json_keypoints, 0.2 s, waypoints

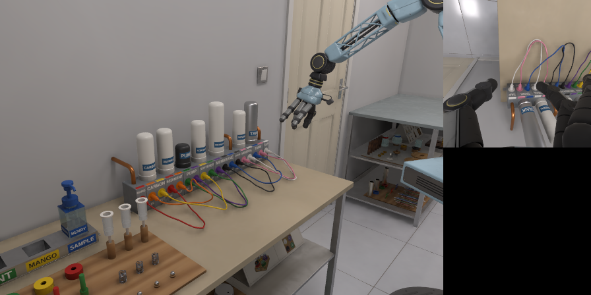R 615 391 1018, 8 25 -96, -53 83 17, 80, tips 0 -53 176, 30 125 157, 0 50 178, -30 125 157. Base. Camera -698 1157 1415, 91 -27 -33, -29 -96 0
{"arm": {"points": [605.1, 361.2, 1133.6, 641.1, 349.8, 1009.3, 588.5, 432.8, 1026.5], "thumb": [0.0, -52.9, 175.6], "index": [30.3, 124.6, 156.7], "middle": [0.0, 50.2, 178.0], "ring": [-30.3, 124.9, 156.8]}, "base": [0.0, 0.0, 0.000]}

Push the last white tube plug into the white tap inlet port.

{"done": true}
